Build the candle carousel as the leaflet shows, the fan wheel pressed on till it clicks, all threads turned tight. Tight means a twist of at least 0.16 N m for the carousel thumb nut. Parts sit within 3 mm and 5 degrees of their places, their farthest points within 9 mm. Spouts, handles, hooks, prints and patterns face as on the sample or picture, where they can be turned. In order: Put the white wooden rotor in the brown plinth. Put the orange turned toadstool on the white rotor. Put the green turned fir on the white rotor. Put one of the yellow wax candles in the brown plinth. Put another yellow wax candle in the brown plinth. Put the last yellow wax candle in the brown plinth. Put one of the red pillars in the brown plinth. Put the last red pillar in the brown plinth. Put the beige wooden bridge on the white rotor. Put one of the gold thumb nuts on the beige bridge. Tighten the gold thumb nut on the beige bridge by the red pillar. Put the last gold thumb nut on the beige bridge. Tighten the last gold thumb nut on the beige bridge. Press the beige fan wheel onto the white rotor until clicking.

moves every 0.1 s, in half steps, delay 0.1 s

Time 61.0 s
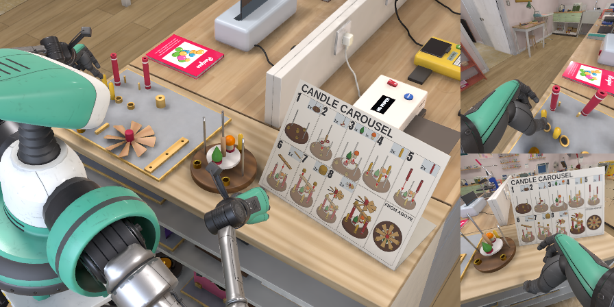C543 R504788524473574562591499542051t515501624i515592626m506544574r490540566l479539560e499762398 L400798666551584516528501404020t515478624i515429625m507457574r490460566l478461560e326730578

L511532503t500496500i500504500
L507524500t500496500i500504500
L504516500t500496500i500504500
Lt500496500i500504500
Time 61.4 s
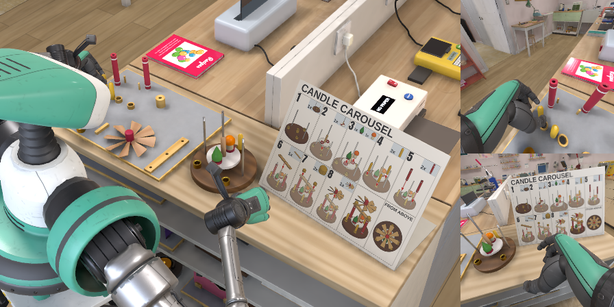C543 R504788524473574562591499542051t515501624i515592626m506544574r490540566l479539560e499762398 L402803667551584516528501404014t515473624i515433625m507457574r490460566l478461560e328731580

Lt500496500i500504500
Lt500496500i500504500
Lt499496500i500504500
Lt499496500i500504500
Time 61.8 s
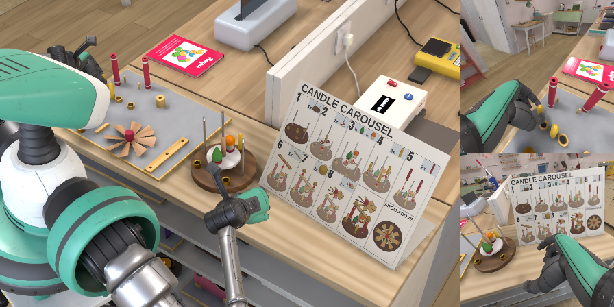C543 R504788524473574562591499542051t515501624i515592626m506544574r490540566l479539560e499762398 L402803667551584516528501404006t515468624i515438625m507457574r490460566l478461559e329731580

Lt500496500i501504500
Lt500496500i500505500
L500490500t501497499i501503499
L500472500t501492497i501508497m500500498r500499498l501499498
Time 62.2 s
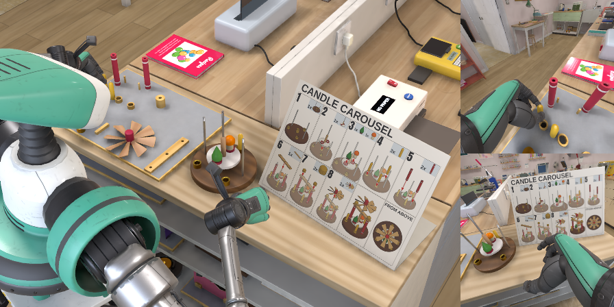C543 R504788524473574562591499542051t515501624i515592626m506544574r490540566l479539560e499762398 L402803667551585516528501404003t515466625i516440626m507457574r490460566l478461560e329731580

L502450499t502486495i503514495m500500497r500500497
L503430498t501485495i502514495l501499497
L514428484t501485495i502515495m500500497r500500497
L532438464500502500500m500500497r500500497l500500498
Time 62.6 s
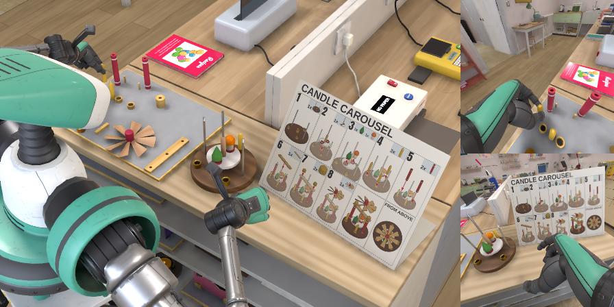C543 R504788524473574562591499542051t515501624i515592626m506544574r490540566l479539560e499762398 L403791666551584516528501404001t515465624i516441625m507456571r490460563l479460557e326729577

L553454441t502485495m500500497r500500497l500500498
L566468428498502501500m500500497r500500497l500500498
L572480419498502501500
L575486417500504500500m500500497r500499497l500499498
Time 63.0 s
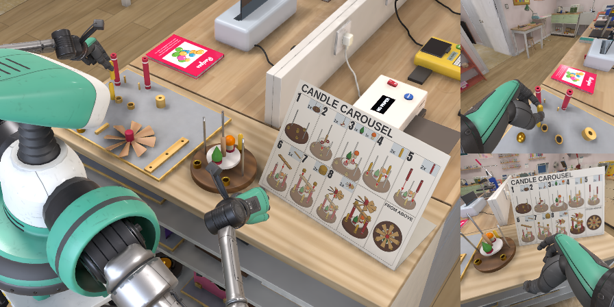C543 R504788524473574562591499542051t515501624i515592626m506544574r490540566l479539560e499762398 L415784652551585515527501404001t515465624i516442625m507456568r490460560l479460554e325729577

L576488414
L576488414m500500497r500499498l500499498
L576488414500504500500
L575488417m500499497r500499498l500499498
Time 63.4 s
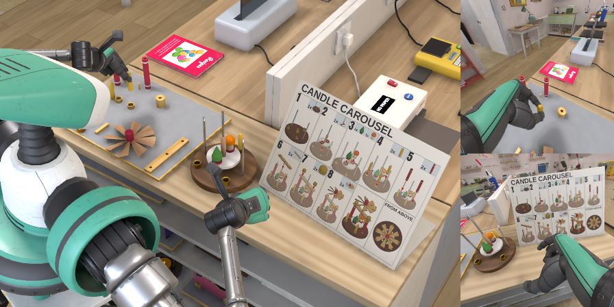C543 R504788524473574562591499542051t515501624i515592626m506544574r490540566l479539560e499762398 L430781635552584515526501403001t515465624i516442625m507456565r490459557l478459552e330729581

L575488417497504499500
L576488417e556502540
L574488415500504500500r499498499e569496542
L574486415
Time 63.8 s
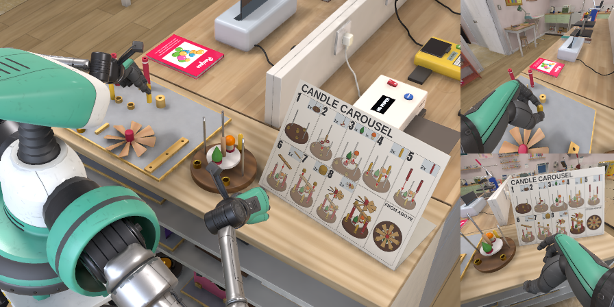C543 R504788524473574562591498542051t515501624i515592626m506544574r490540566l479539560e498761398 L445779618552584513524500403002t515465624i516442625m507455563r490458556l478458551e341730588

L574488415500504500500
L577486416
L575488417
L574488415498504501500
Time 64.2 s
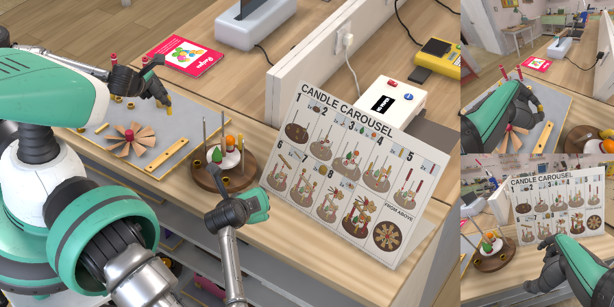C543 R504788524473574562591499542051t515501624i515592626m506544574r490540566l479539560e498761398 L460776602552584512522501402002t515465624i516442625m507455563r490457555l478458551e360729596

L574488415e613494514
L574486415499504498500e616492505
L576486417e614494497
L574490415500502500500e617498488
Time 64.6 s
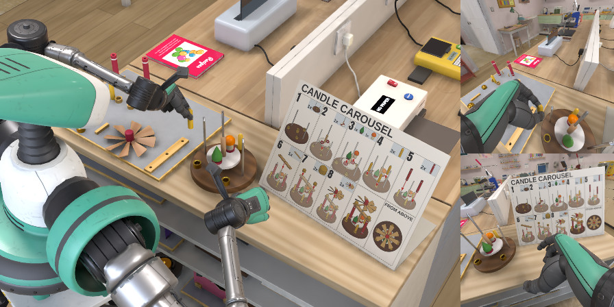C543 R504789524473574562591499542051t515501624i515592626m506544574r490540566l479539560e498761398 L473774587553584511520500402002t515465624i516442625m507455563r490457555l478458551e377729597

L574494415500502500500e617502479
L574508415500504500500e611508470
L567516427e595512467
L551536442e572518469
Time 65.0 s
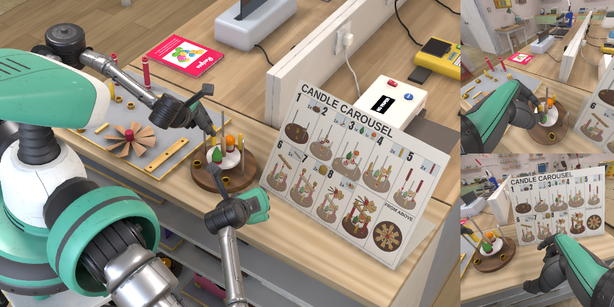C543 R505788524473574562591499542051t515501624i515592626m506544574r490540566l479539560e498761398 L490774568553584510518500402002t515465624i516442625m507455563r490457555l478458551e405729592

L529562463e546532476
L512584485e520538487
L501590497e507538493
L498576501
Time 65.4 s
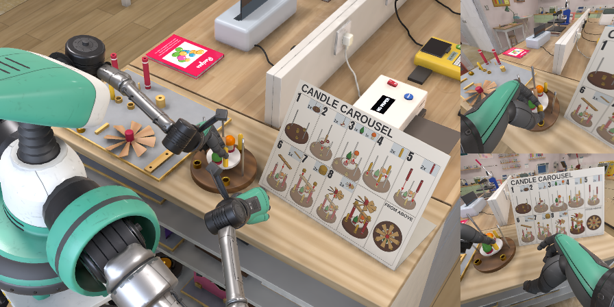C543 R504789524473574562591499542051t515501624i515592626m506544574r490540566l479539560e498761398 L494790563553584510518500402002t515465624i516442625m507455563r490457555l478458551e411736588

L500544500
L500520500
hold
hold
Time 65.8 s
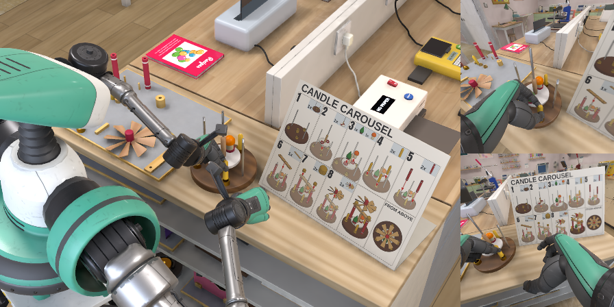C543 R504788524473574562591499542051t515501624i515592626m506544574r490540566l479539560e498761398 L494796563553584510518500402002t515465624i516442625m507455563r490457555l478458551e412739588

hold
L498500501
L498502501
L498508501
L500512500
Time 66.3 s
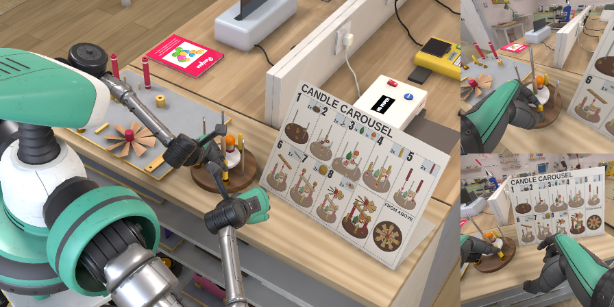C543 R504788524473574562591499542051t515501624i515592626m506544574r490540566l479539560e498761398 L494796564553584510518500402002t515465624i516442625m507455563r490457555l478458551e411739588

L499516498
L499516498
L500512500
hold
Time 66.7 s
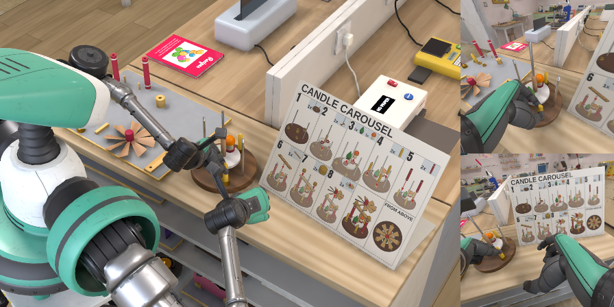C543 R504788524473574562591499542051t515501624i515592626m506544574r490540566l479539560e498761398 L494799564553584510518500402002t515465624i516442625m507455563r490457555l478458551e411741587

hold
hold
L497516499500500500500t504478492i504521491r500500501
L497526499t504476490i505523489
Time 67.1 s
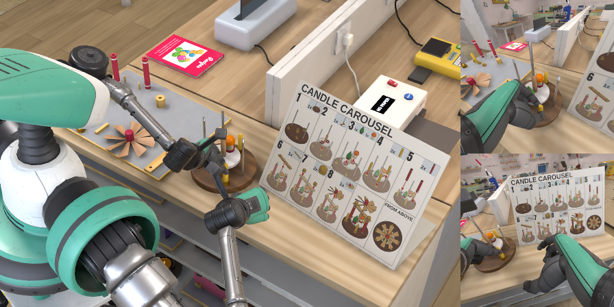C543 R504788524473574562591499542051t515501624i515592626m506544574r490540566l479539560e498761398 L494799564554584510518500402001t515465624i516442625m507455563r490457556l478458551e411741587

L497530499t503475490i504524489
L500528500
L500522500r500500499
L500518500e503500498
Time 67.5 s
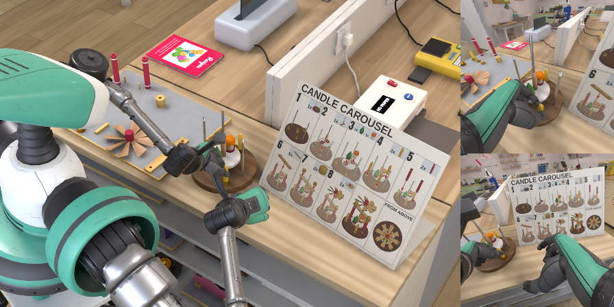C543 R504788524473574562591498542051t515501624i515592626m506544574r490540566l479539560e498761398 L494802564554583511518501402001t518465624i518442625m507455563r490457556l478458551e411743587

L500508500
L500500500
L500500500
hold
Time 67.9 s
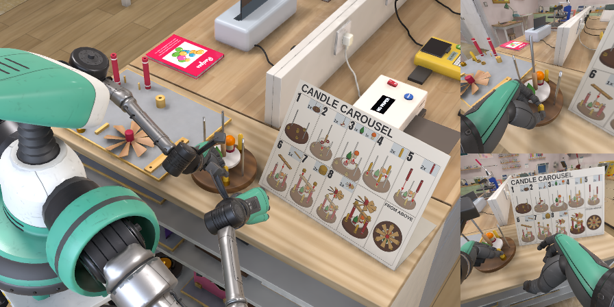C543 R504789524473574562591499542051t515501624i515592626m506544574r490540566l479539560e498761398 L494802564554584510518500402001t518465624i518442625m507455563r490457556l478458550e411742587

hold
Lt501481493i502518493
Lt500493498i500506498
Lt500501500i499500500
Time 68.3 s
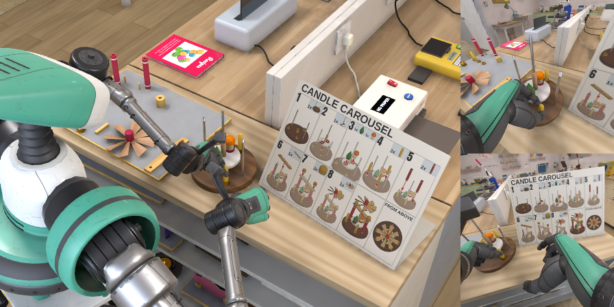C543 R504788524473574562591499542051t515501624i515592626m506544574r490540566l479539560e498761398 L494802564554584510518500402002t518465624i519442625m507455563r490457556l478458550e411742587

Li499499500
Lt500502500i500499500
Lt500502500i500498500
L500500500t499505500i499495500m500500502r500501501l500501501
Lt498504500i498494500m500501506r500501502l501503503
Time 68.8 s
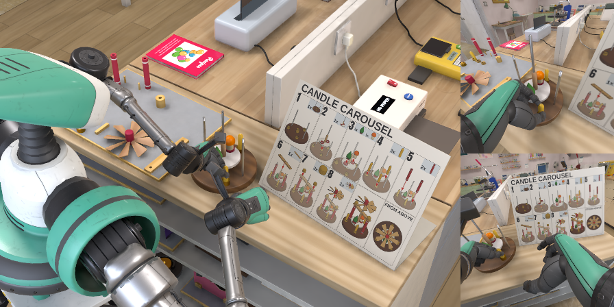C543 R504788524473574562591499542051t515501624i515592626m506544574r490540566l479539560e498761398 L494802564554584510518500402006t518468624i518439626m507455563r490457556l478458550e411742587

Li498497500m500502507r500502506l500501504
Lm500501507r500501504l501502504
L497498499m500500502r500501507l501501505
L479490497t499500500m499500502r500501505l501501504
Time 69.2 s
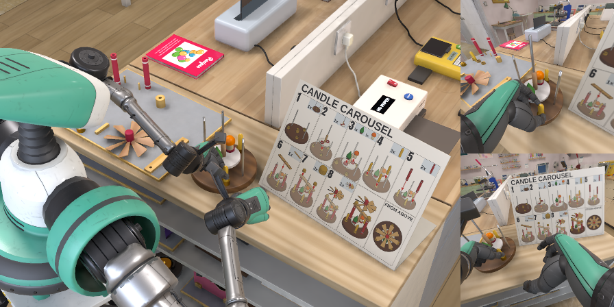C543 R504788524473574562591499542051t515501624i515592626m506544574r490540566l479539560e498761398 L494802564554584510518500402010t516471624i516435626m507457570r490459561l478461555e411742587

L458480498m499500502l500500503
L442478513499504498500t499500500r500500502l500500502
L437482535501506497500m500500502r500500501e425478535
L431488562501510497500m500500502e397470539
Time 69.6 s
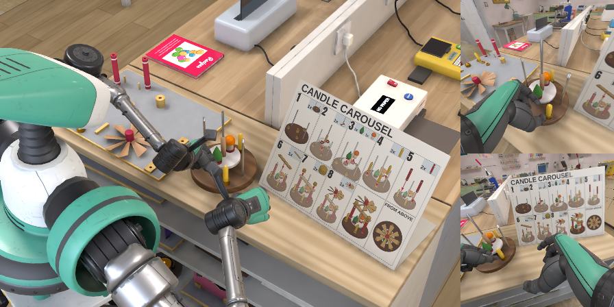C543 R504788524473574562591499542051t515501624i515592626m506544574r490540566l479539560e498761398 L485798565554583509516500401010t515472624i516435626m506457572r490460566l478461559e402740592

L427490579502512499500e374468537
L424494590499514498500m500499501e353472526
L424494590501516497500e345480510
L424492590501516497500e342482493
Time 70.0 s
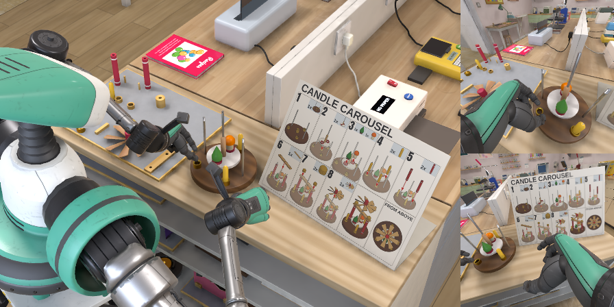C543 R504789524473574562591499542051t515501624i515592626m506544574r490540566l479539560e498761398 L471797580556583504508500400011t515472624i516435626m506457574r490460566l478461559e374734597

L424494590501518497500e343484476
L424492590500518496500e351486459
L424492593500518496500
L424492593500518496500
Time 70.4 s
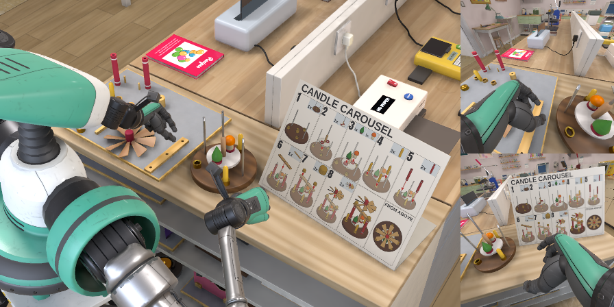C543 R504788524473574562591499542051t515501624i515592626m506544574r490540566l479539560e498761398 L458796596558582498496500400011t515472624i516435626m506456574r490460566l478461559e351732593

L424494593500518496500
L424494590500520496500
L426494589500520496500
L427494591500520496500
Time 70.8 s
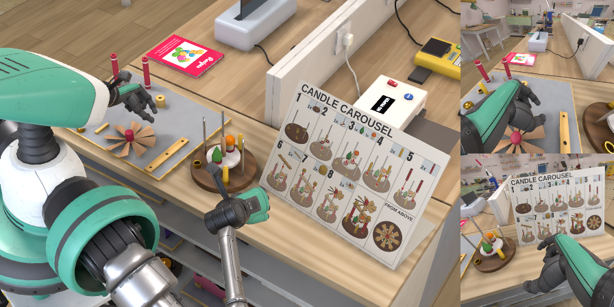C543 R504788524473574562591499542051t515501624i515592626m506544574r490540566l479539560e498761398 L441794616559580489482500402011t515472624i516435626m506456574r490460566l478461559e327731578

L428494588500518496500
L433492582501516497500e485490483
L440492573501514497500e495494492
L443494571499512498500e497504499
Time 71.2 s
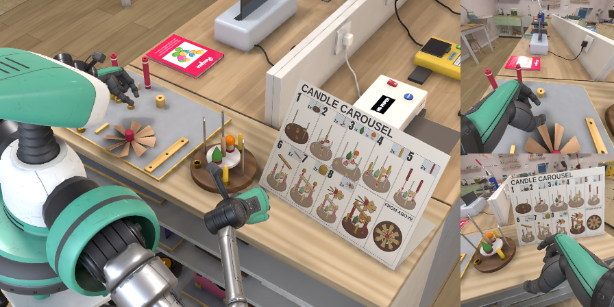C543 R504788524473574562591499542051t515501624i515592626m506544574r490540566l479539560e498761398 L428793631560578483472500404011t515472624i516435626m506456574r490460566l478461559e323729575

L441494572499512498500e500510504
L439494576499514498500e510514508
Re500500500 L435498581501514497500e518516517
L435502581500514496500
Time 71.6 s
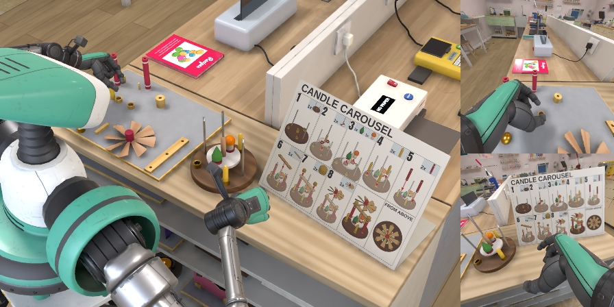C543 R504788524473574562591499542051t515501624i515592626m506544574r490540566l479539560e498762398 L414792648559578476463500407011t515472624i516435626m506456574r490460566l478461559e325732576

L455506559501510497500
L474516533500506500500
L493518511
L499514503
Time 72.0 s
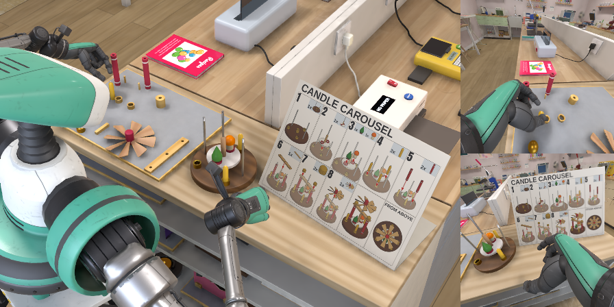C543 R504788524473574562591499542051t515501624i515592626m506544574r490540566l479539560e498761398 L406794658558577472457500410011t515472624i516435626m506456574r490460566l478461559e329732580

L502508499
hold
hold
hold
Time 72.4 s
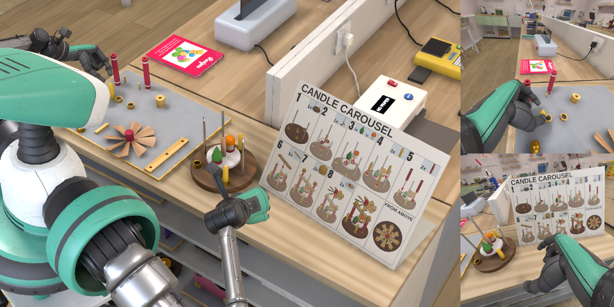C543 R504788524473574562591499542051t515501624i515592626m506544574r490540566l479539560e498761398 L406796659558577473457500410011t515472624i516435626m506456574r490460566l478461559e330732580

L506514499t500501500i499499500
L510530496
L511536495500502500500
L510532496i500499500
L508520497
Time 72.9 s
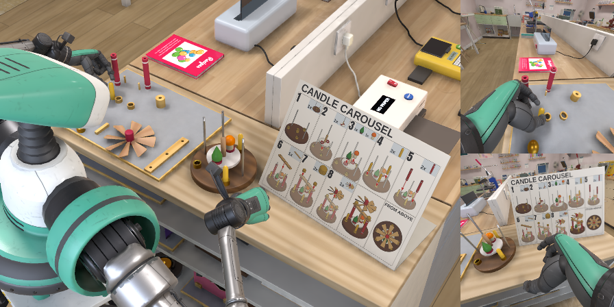C543 R504788524473574562591499542051t515501624i515592626m506544574r490540566l479539560e498761398 L408801658558577472456500410012t515472624i515434626m506456574r490460566l478461559e332732583

L505512497
hold
hold
hold
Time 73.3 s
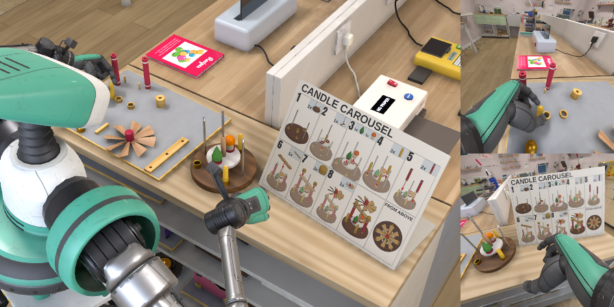C543 R504788524473574562591499542051t515501624i515592626m506544574r490540566l479539560e498761398 L409803658558577472456500410012t515472624i515434626m506456574r490460566l478461559e333732583

L499502498t500497500i500504500
L499504498t500495500i500506500
Lt500495500
Lt500495500i501506500
Lt500495500i501506500
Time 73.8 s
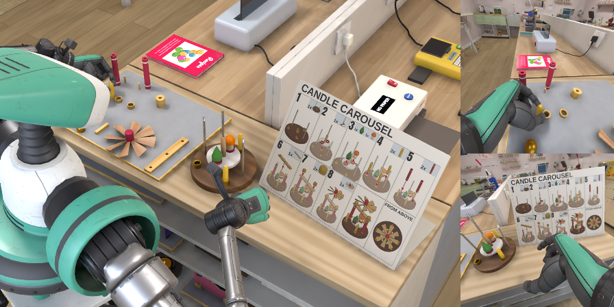C543 R504788524473574562591499542051t515501624i515592626m506544574r490540566l479539560e498761398 L409804657558577472456500410006t515468624i515439626m506456574r490460566l478461559e333732583

Lt500495500i501506500
Lt501495498i501506498
L500492500t501489496i502511495m500500497r500500497l501499498
L502478499t502484494i503516493
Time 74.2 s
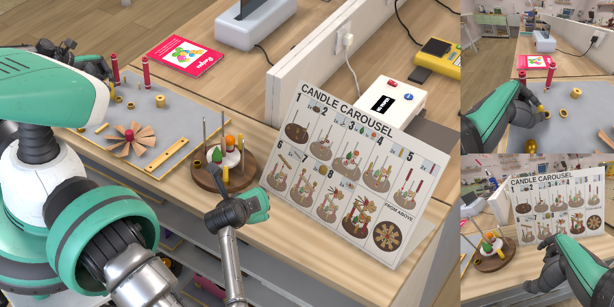C543 R504788524473574562591499542051t515501624i515592626m506544574r490540566l479539560e498761398 L409804657558577472456500410003t515467625i516442626m506456574r490460566l478461559e333732583

L506466491i502515494m500500497r500500497l501499497
L518462479t501484494m500500497r500500497
L536464459t501484495m500500497l500500498
L555472437499502498500m500500497r500500497l500500498
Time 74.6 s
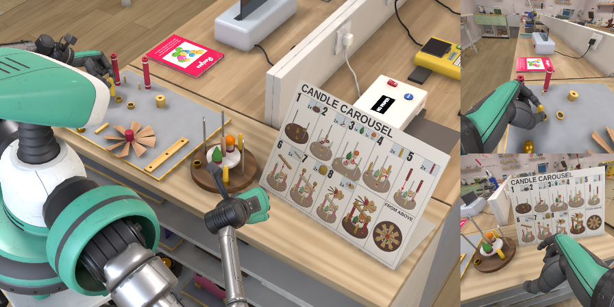C543 R504788524473574562591499542051t515501624i515592626m506544574r490540566l479539560e498761398 L411798655558577472456500410001t515466624i516442625m506456570r490460562l479460556e329732580

L568482420499504498500
L573488414500504500500m500500497r500499497l500499498
L575492413500504500500
L575494413500504500500i503515494m500500497r500499497l500499498
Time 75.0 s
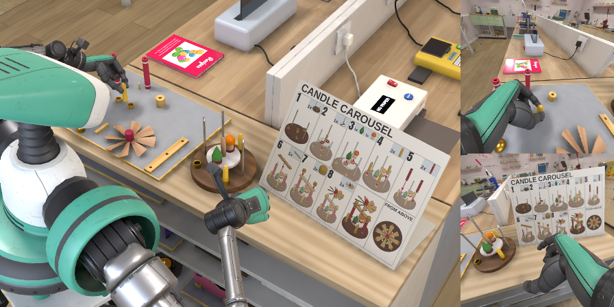C543 R504788524473574562591499542051t515501624i515592626m506544574r490540566l479539560e498761398 L422794641558577471455501411001t515466624i516442625m506456568r490460560l479460554e326731578

L576496414499504498500
L574496415499504498500m500500497r500499498l500499498
L573496414500504500500
L573494414500504500500
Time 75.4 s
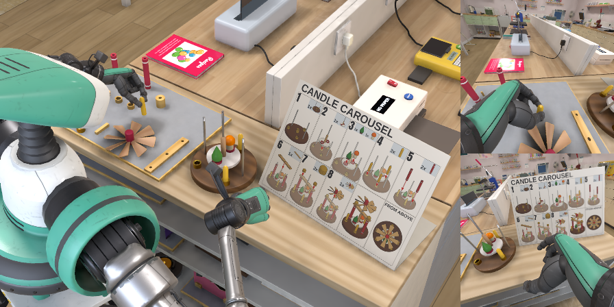C543 R504788524473574562591499542051t515501624i515592626m506544574r490540566l479539560e498761398 L439793622557576469452501412001t515466624i517442625m506456564r490458557l478459552e329730580

L574494415
L574496415500502500500
L574496415500504500500
L574494415
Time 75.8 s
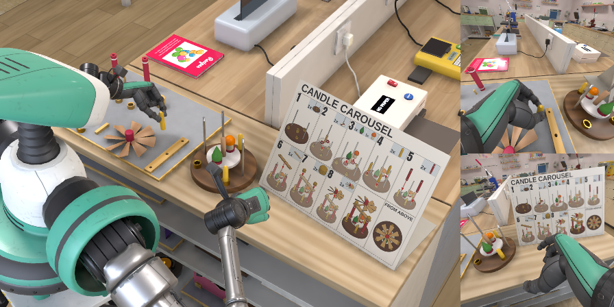C543 R504788524473574562591499542051t515501624i515592626m506544574r490540566l479539560e498761398 L452792607556576468450501413001t515466624i517442625m506456563r490458556l478458551e334731584

L573496414500502500500t503484495m500499500r499499499e567502538
L575496413500502500500e576502538
L566502425
L550516440499502498500
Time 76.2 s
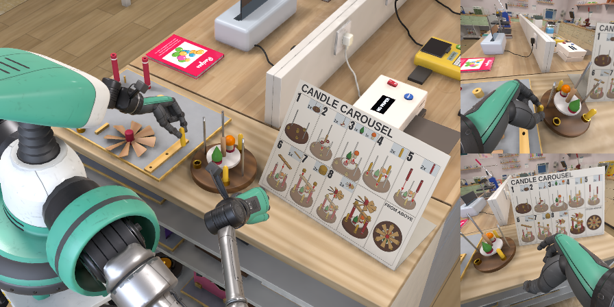C543 R504788524473574562591499542051t515501624i515592626m506544574r490540566l479539560e498761398 L468791589556576467448501414002t516465624i517442625m506455563r490457556l478458551e346732591

L532522464
L514522484
L502514496500500500500
hold
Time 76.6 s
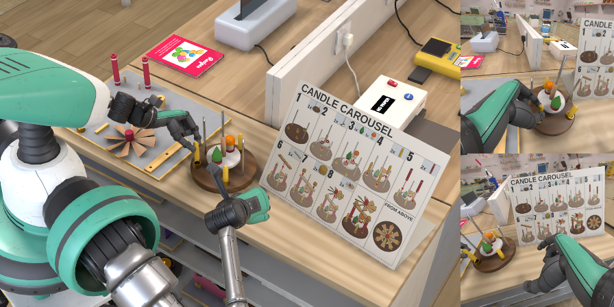C543 R504788524473574562591499542051t515501624i515592626m506544574r490540566l479539560e498761398 L475796581556576467448501415002t516465624i517442625m506455563r489457556l478458551e356735594

hold
hold
L501502502498500504500
L500506504496500505500
L500510504498500504500
